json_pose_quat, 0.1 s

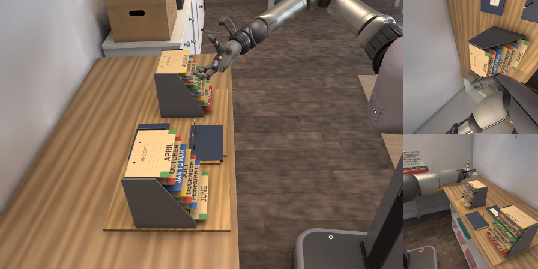R 563 -30 1164, 49 73 48, 33 36 -87, 81, tips 13 -11 103, 20 89 104, 5 90 105, -8 34 56. Base. Camera 433 758 1561, 15 -76 -64, -99 -14 -6
{"arm": {"position": [0.563, -0.030, 1.164], "rotation": [0.814, -0.493, 0.130, -0.278], "gripper": 0.081, "thumb": [0.013, -0.011, 0.103], "index": [0.020, 0.089, 0.104], "middle": [0.005, 0.090, 0.105], "ring": [-0.008, 0.034, 0.056]}, "base": [0.000, 0.000, 0.000]}

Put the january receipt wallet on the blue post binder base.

{"arm": {"position": [0.600, -0.063, 1.125], "rotation": [0.722, -0.503, 0.319, -0.352], "thumb": [0.013, -0.010, 0.103]}}
